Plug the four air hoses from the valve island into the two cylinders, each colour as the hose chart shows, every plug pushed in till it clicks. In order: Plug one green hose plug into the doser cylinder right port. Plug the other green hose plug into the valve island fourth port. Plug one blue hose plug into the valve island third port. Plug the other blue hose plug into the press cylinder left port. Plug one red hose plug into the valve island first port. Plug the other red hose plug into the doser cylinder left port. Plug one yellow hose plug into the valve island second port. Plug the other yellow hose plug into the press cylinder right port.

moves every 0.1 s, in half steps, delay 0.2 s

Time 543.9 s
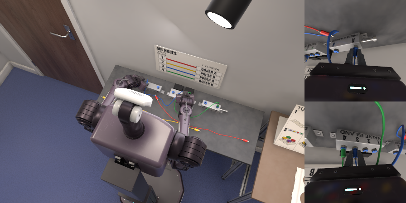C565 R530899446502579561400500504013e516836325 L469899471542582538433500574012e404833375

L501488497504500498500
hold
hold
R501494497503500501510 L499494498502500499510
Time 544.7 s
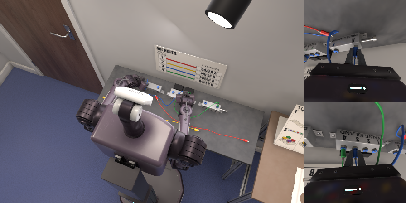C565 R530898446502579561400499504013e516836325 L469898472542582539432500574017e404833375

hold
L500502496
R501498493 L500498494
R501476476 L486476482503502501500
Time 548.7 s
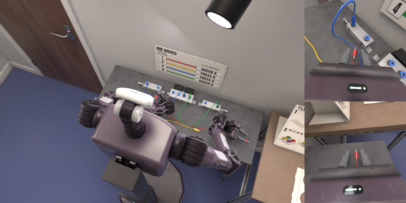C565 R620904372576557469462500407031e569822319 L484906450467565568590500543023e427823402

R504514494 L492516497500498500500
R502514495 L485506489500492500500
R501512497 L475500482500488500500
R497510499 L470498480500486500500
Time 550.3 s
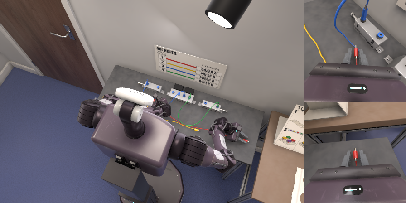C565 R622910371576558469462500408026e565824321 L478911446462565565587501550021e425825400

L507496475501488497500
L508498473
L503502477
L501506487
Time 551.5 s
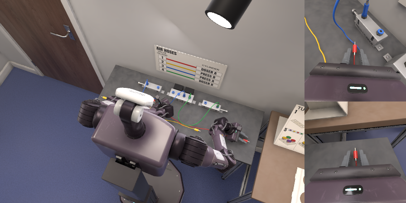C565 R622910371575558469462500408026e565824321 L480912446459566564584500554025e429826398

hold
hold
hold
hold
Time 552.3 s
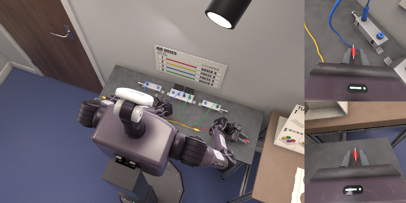C565 R622910371576558469462500408026e565824321 L479912447459566564584500554025e429826398

R497502499
hold
hold
hold
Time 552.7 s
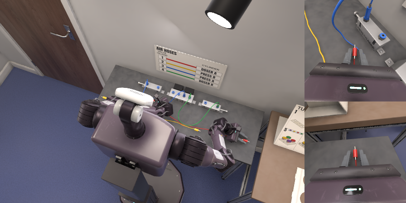C565 R621912371576558469462500407024e564824322 L478912446456565562582500557013e430826397

R501500502500498500500
hold
hold
R484486513510496498500 L514488497505498491500
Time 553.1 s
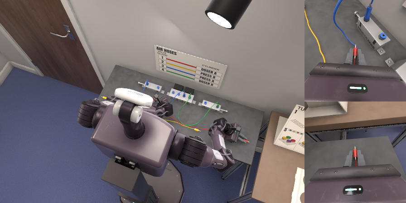C565 R621912371576557469463500407013e564824322 L478912446457565562582500557012e430826397

R468472526522492495500 L526474496509498481500
R465464525534488494500e517488456 L523464497516496470500e481494512
R468460522546484496500e515486442 L514462498519496462500
R466458523552484500500e515482431 L514458498519494456500
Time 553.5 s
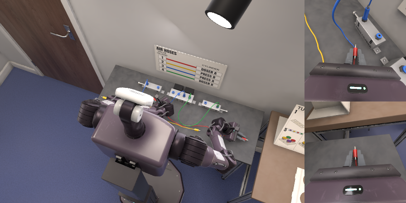C565 R617909375578559479467511406013e567823316 L482909446462566565581489558012e427825399

R461456527554484506500 L517456499515492453500
R456456531555486512500 L520456501512492450500
R452454535553486517500 L522454500508492447500
R442450539551488524500 L522452500504490446500
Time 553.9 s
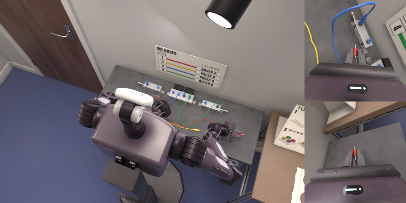C565 R610900381577563513476546414013e570818300 L486900445482567572568456559012e419823404

R436448544550490531500 L523450499501488445500
R433446552546492537500 L527448502497486445500
R430446561541494542500 L530448505492486445500
R429448570534496546500 L534448510489484446500
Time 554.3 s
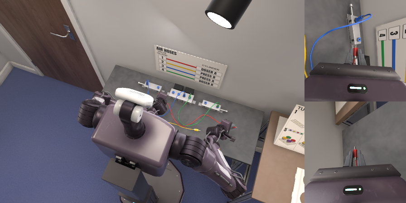C565 R597889390561566543470570435013e570812287 L492889446504569572539432562012e408823401

R428450577529500549500 L535448512485482448500
R429452581523502551500 L538450513481480447500
R431454580517506551500 L538454514477478449500
R435458579511510552500 L537458515474476452500
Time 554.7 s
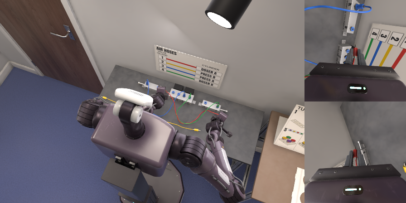C565 R582878406537570561446570453013e565816286 L500878448523571567502431572012e402828391

R439466579506512552500 L534464514474476457500
R450476573503516550500 L532476515472472459500
R459484562498522548500 L528486515471470460500
R471500544496526547500 L519500509470468463500
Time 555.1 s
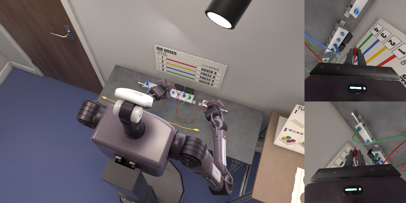C565 R569870423514575565419546464013e554828301 L508870451536573558466452581012e410834377

R484516528494528544500 L511516506468466465500
R492532512492528538500 L505532502471466471500
R494544502491528530500 L501546497476470478500
R497560497493522520500 L498558496485478485500
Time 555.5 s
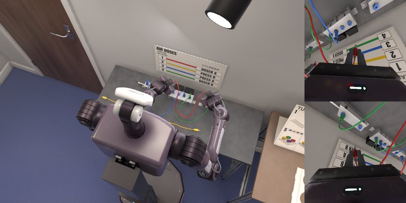C565 R564871432500579561403514481013e545834316 L512872454543575551437485576012e422836365

R497570497496514510500 L497568497492488490500
R499568498 L497566499496494495500
R499558498 L497558499
R499534498 L497534499
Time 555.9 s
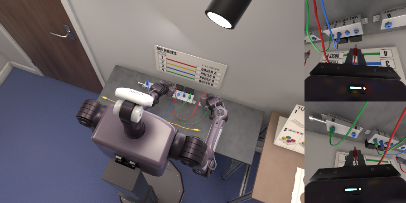C565 R564885432497582557400500495013e543834317 L512885454544576549426500567012e427836361

R498510496 L497510499
hold
hold
hold
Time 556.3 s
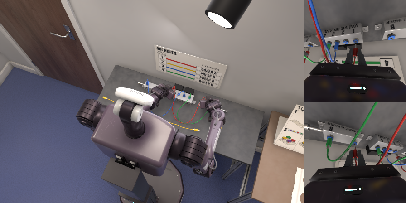C565 R564892432497582557400500495013e543834316 L512892454544576549425500567012e427836362

hold
R496498502
hold
hold
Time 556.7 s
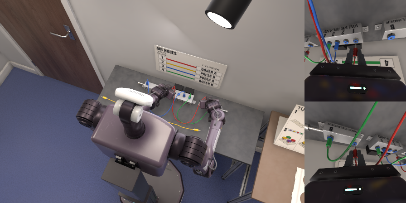C565 R564892432497582557400500495013e543834317 L512892454543576549425500567012e427836362

hold
R499506498501500502500 L499506498502500499500
R502514499 L499512498503500497500
R502512499 L497512499
R499508498502500499500 L497510499
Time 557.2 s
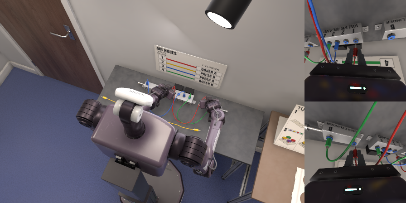C565 R564893432497582557400500495013e543834317 L513893454544575549425500567012e427836361

R497508497 L497508497
R498510494 L497508497
R498508496 L497510497
R497510497 L497510497
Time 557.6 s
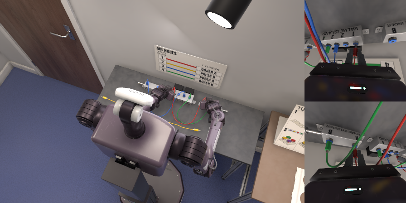C565 R564895432497581558400500495013e543834317 L513895454545575550425500567012e427836361

L497510497
R497508497
hold
hold
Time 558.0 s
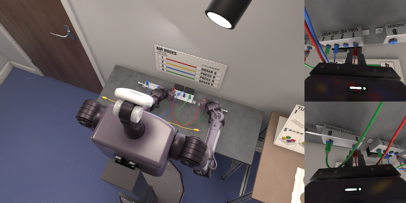C565 R564896432497581559400500495013e543834317 L513896454545574550425500567012e427836362

R497514497496500500500 L497514497497500503500
R497520497494500500500 L497520497
R498522496494500500500 L497524497495500504500
R498528494494500500500 L494528496
R498532494 L494532496495500504500
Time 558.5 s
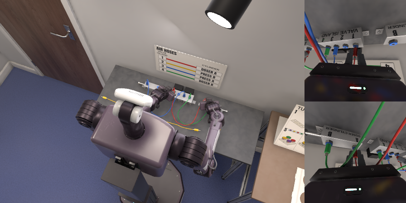C565 R564897433497581558400500495013e543834318 L513897454545574550425500567012e428836363

R498536494492500501500 L494536496
hold
hold
R498518494494500500500 L496518495
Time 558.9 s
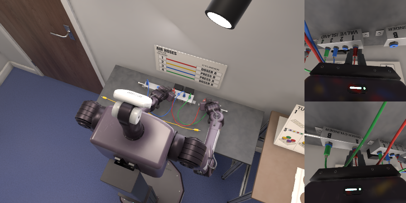C565 R564898433497581558400500495013e544834319 L513899454545574550425500567012e428836363

R497508497496500502500 L497506497497500503500
R497500497498500501500 L497498499
R497494499500500500500 L499494498500500500500
R497492499 L499492498
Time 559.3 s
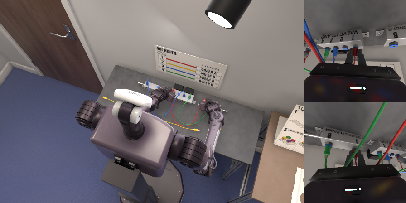C565 R564898433497581558400500495013e543834318 L513898454545574550425500567012e428836362

hold
hold
R497494499503500501510 L497494499502500499510
R497496499503500501508 L497498499502500499508
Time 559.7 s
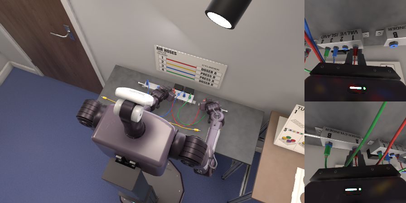C565 R564898433497582558400500495013e543834317 L513898454544575550425500566012e427836362

R497498499500500500500
R497500497
hold
R498496494 L496498495
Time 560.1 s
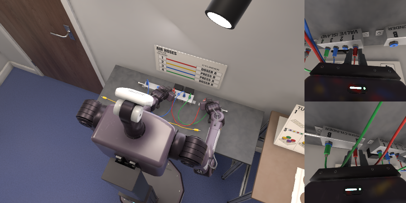C565 R564898433496581558400499495022e543834318 L513898454544574550425500566022e428836362

R499476477501498497500 L484476483501502502500
R501452456501496493500 L469454467504504505500
R502440447501490482500 L462440460514506514500
R501438444501484471500 L455438460523512525500
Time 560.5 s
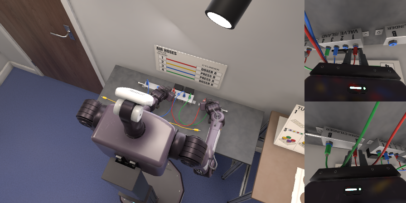C565 R564895430497581558400501494021e543834312 L511895452544574550426499567020e423836358

R496440443501478461500 L432440467526516537500
R492444445499474455504 L405446479527516545504
R489458457495476457500 L382464501523514545500
R491474473493480462506 L365482525517512541506
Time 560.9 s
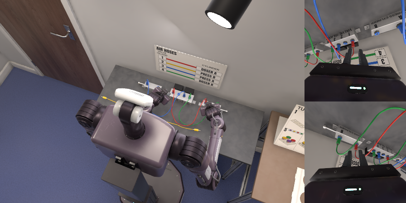C565 R564881417509580559405525480021e549829295 L498881444533574559436472571020e405835360

R492488486492484464500 L361496542512510540500
R491496493489484463503 L361506546511510543504
R487504488483482459500 L362514544509512548500
R483510481477482455503e567472548 L363520535505512554503
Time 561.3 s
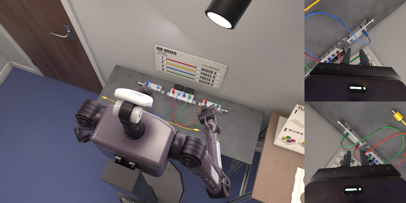C565 R563876412523579557420549465030e560822292 L470878449516574566456446572030e386828366

R482514477477484460500e551482561 L382522524500510552500
R480518478477486464500e542486571 L403520516497508545500
R478520479474486468500e538482588 L412518512496506543500
R477526475470486469500e534480603 L412522508492506544500
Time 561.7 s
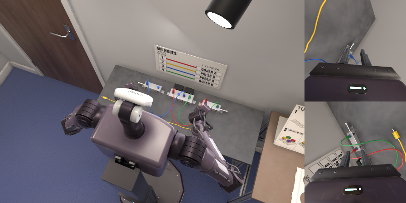C565 R559879408540578548443563446033e573817304 L443882456494574567486433573033e375820373

R475530471466488469500 L412526506489506548500
R472534468459488469500 L411528500483506553500
R468536465454486471500 L413530495477506555500
R463538463450488477500 L419532488475504554500
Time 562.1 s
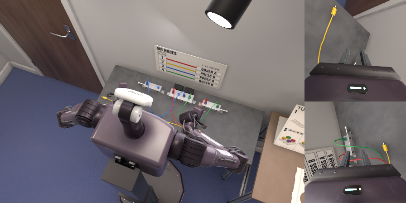C565 R555885403555576534465558427033e578812328 L424888458471572563513438577033e372815382

R463538463447490483500 L426532483470500553500
R468540464447490487500 L438530480467498550500
R473540470449490493500 L448530478465498547500
R479536476458494498500 L460526477467496540500
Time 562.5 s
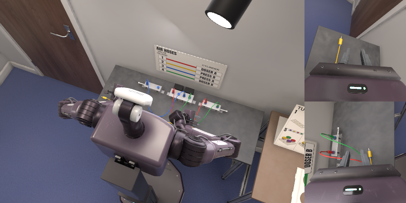C565 R547893396566575511480530407033e568819336 L406895456443567549535466587033e375813391

R483528479466496501500 L472520479470494532500
R490516487478498500500 L483510485482496518500
L494502492
L500500496498500501500
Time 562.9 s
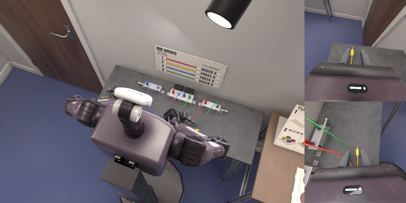C565 R543901391567574491485501401033e559825335 L398901452425558532538498593033e381817394

hold
L501498497
hold
R501500497
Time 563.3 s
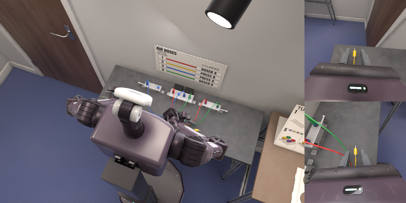C565 R543901391567573490485500401033e559825336 L397901452424557531538500593033e382817394

R503500497 L503498497
hold
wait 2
R512518497500504500493 L492516501500500500493
R522536495500506500500 L483534505
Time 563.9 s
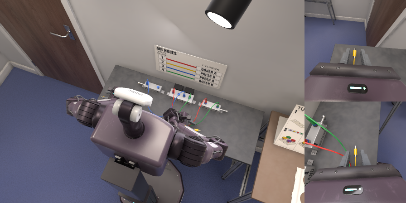C565 R543901391567573490485500401033e559825335 L398901452424558531538500593033e382817394

R520542496500506500500 L483540505
R514538497500506500500 L488536503
R509530496 L496530500
R503522497 L499522498
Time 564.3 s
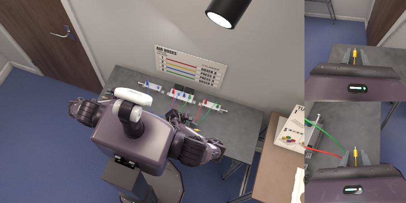C565 R547908391567573487481500402030e555828334 L394908453424557531538500593026e386821391

R501512497
L501500497
hold
R499502498501500502474 L501500497500500500474
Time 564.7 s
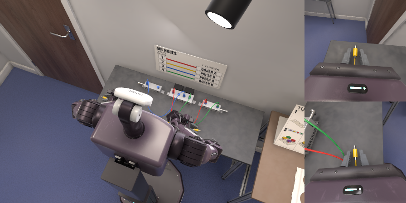C565 R547912390567573486480500402026e553829334 L394912453424557531538500593026e388822391

hold
hold
hold
R501502497
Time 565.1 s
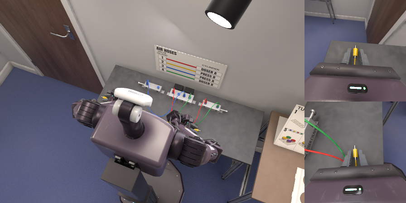C565 R547912391567573486480500402014e553829334 L394912453424557531538500593015e388822391

hold
hold
hold
R489488511508498499500 L523486497508504494500
R478472526518498497500 L545472499519508488500
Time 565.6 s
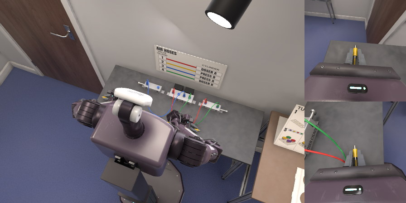C565 R547912391567573486480500402013e553829334 L394912453424557531538500593012e388822391

R480462530531500496500 L548462502529512482500
R485460526539500499500 L542458502536514472500e467470514
R486456525544498501500 L543456500537516463500
R484454528545500505500 L552454500535516460500
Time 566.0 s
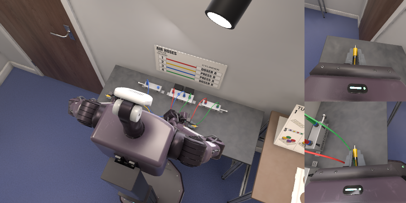C565 R543905397568573503481521404013e558825338 L404905454436560549543475587012e382817394

R484454535546502511500 L562452505531516455500
R483452542547502515500 L572450507525514451500
R479448548547502520500 L581448508519512447500
R476444553545502525500 L590446508514510445500
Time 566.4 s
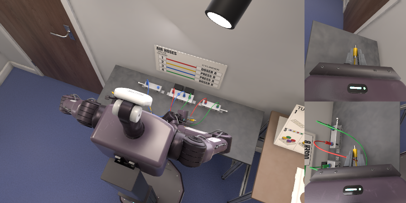C565 R539895405563573528477552417013e567817343 L417895455465563569538443573012e373810393

R477442559542504528500e510494494 L599444509507508443500
R474444563542506533500 L608444510500508442500
R471444566539508538500 L614442509494504442500
R471442570536510541500 L619444510487500443500
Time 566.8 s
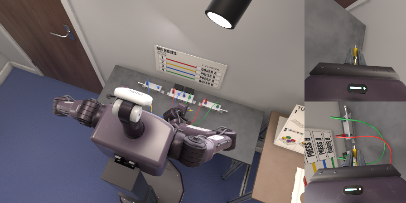C565 R533883418548572550461569438013e569815342 L438883458497567574513427567012e367806389

R471444570533510545500 L620446509480498446500
R471448570531512548500 L617450510475496450500
R472454568526514552500 L612456510472490453500e562562488
R472462563522516554500 L603464509467486457500e585570491
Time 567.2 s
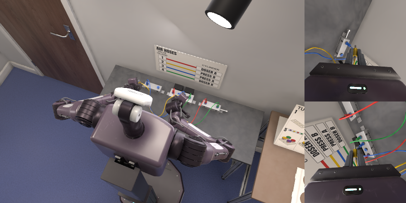C565 R527871434529570565434564460013e563824329 L464871460525572565483437576012e371813386

R477474555518520553500 L591474510464482461500
R482488546513522553500 L573486509464478465500
R489508531511524552500 L549506508464472470500
R495526515507526549500 L526524505463470474500
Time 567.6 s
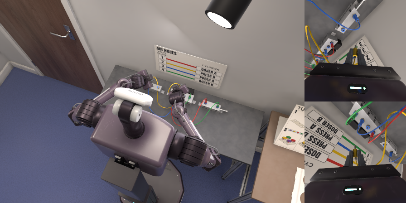C565 R522865448512569571409536480013e546833323 L484866463540577550457467584012e391827383

R498542505507526543500 L511540500468470481500
R498554501506524534500 L503552497475472486500
R498568496503516523500 L501568497485480491500
R498578496501508513500 L499580498493490494500
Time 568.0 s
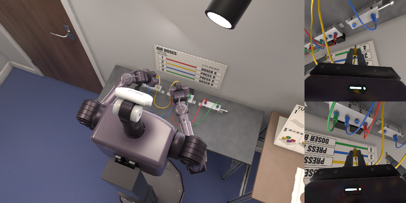C565 R522874450503568573400505499013e532836320 L488874464542581540435496576012e403832379

R499576498 L499576498
R499562498 L499562498
R501534497 L499534498
R501510497
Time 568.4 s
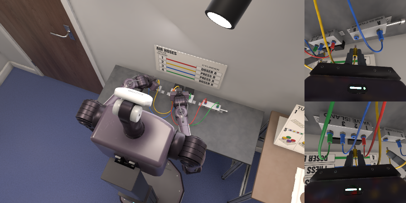C565 R521890450502568574400500503013e529836321 L488890464542582539432500573012e403832379

hold
hold
hold
R504506500 L499508498498500501500
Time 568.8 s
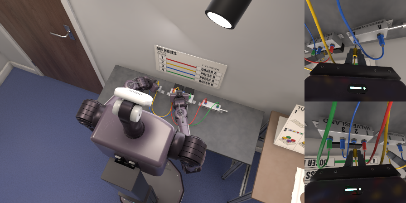C565 R521891450502568574400500503013e529836321 L488892464542581540432500573012e403832379

R504514500 L497514499
R504514498 L499514498
R501510497 L499510498
R500510496 L498508496
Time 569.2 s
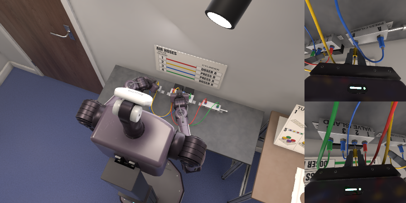C565 R522894450502568574400500503013e529836322 L487894464542582539432500573012e404832379

R500510496 L498508494
R500510496 L498510494
R501510497 L498512496
R503510497
